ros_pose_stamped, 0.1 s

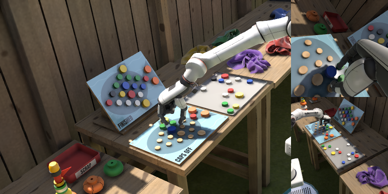R 548 488 875, 0 0 -100, 70 72 0, 26, tips 21 34 176, 22 100 178, 9 62 97, -14 59 84, -31 56 76. Base. Camera -575 1289 1764, 75 -46 -47, -58 -80 -16
pose: {position: {x: 0.5478, y: 0.4877, z: 0.8753}, orientation: {x: 0.375, y: 0.927, z: 0.000, w: 0.003}}
gripper: {position: 0.0260}
thumb: {thumb_x: 0.0209, thumb_y: 0.0336, thumb_z: 0.1757}
index: {index_x: 0.0217, index_y: 0.0998, index_z: 0.1777}
middle: {middle_x: 0.0091, middle_y: 0.0621, middle_z: 0.0973}
ring: {ring_x: -0.0140, ring_y: 0.0587, ring_z: 0.0838}
little: {little_x: -0.0310, little_y: 0.0565, little_z: 0.0758}
base: {forward: 0.0000, left: 0.0000, turn_left: 0.000}

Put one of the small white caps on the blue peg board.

pose: {position: {x: 0.5583, y: 0.4422, z: 0.8802}, orientation: {x: 0.435, y: 0.901, z: -0.001, w: 0.003}}
gripper: {position: 0.0273}
thumb: {thumb_x: 0.0220, thumb_y: 0.0323, thumb_z: 0.1768}
index: {index_x: 0.0217, index_y: 0.1010, index_z: 0.1777}
middle: {middle_x: 0.0091, middle_y: 0.0620, middle_z: 0.1003}
ring: {ring_x: -0.0140, ring_y: 0.0570, ring_z: 0.0907}
little: {little_x: -0.0300, little_y: 0.0555, little_z: 0.0838}
base: {forward: 0.0001, left: -0.0001, turn_left: 0.000}
